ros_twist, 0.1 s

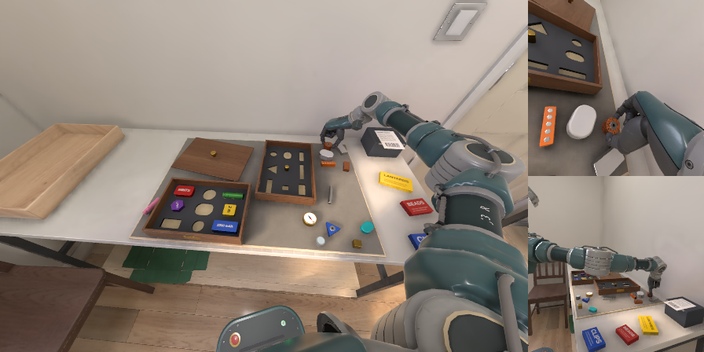R 638 -438 34, 0 0 -100, 80 60 0, 15, tips 15 25 124, 15 67 125, 6 44 69, -10 40 61, -21 40 55. Base. Head -14 49. Camera 129 -25 512, 63 -16 -76, -25 -97 0

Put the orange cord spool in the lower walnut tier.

twist: {linear: {x: 0.000, y: 0.000, z: 0.000}, angular: {x: 0.00, y: 0.00, z: 0.00}}
gripper: {position: 0.000}
thumb: {thumb_x: 0.000, thumb_y: 0.000, thumb_z: 0.000}
index: {index_x: 0.000, index_y: 0.000, index_z: 0.000}
middle: {middle_x: 0.000, middle_y: 0.000, middle_z: 0.000}
ring: {ring_x: 0.000, ring_y: 0.000, ring_z: 0.000}
little: {little_x: 0.000, little_y: 0.000, little_z: 0.000}
cmd_vel: {linear: {x: 0.000, y: 0.000}, angular: {z: 0.00}}
head: {pan: 0.00, tilt: 0.00}
